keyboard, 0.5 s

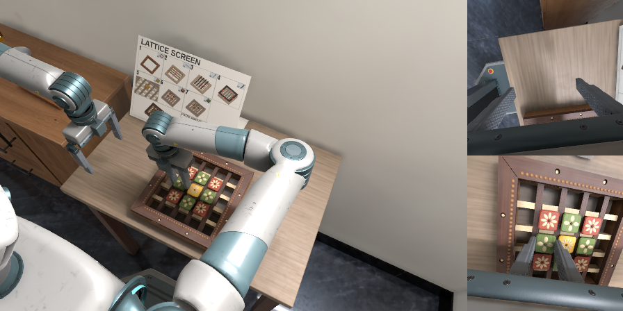R -122 884 463, 12 99 -6, 90 -14 -42, 39. L -351 801 514, 0 100 0, 42 0 91, 128. Base. Camera 940, 5 84 54, 100 -5 0

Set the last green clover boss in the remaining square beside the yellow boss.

R> f4 z14
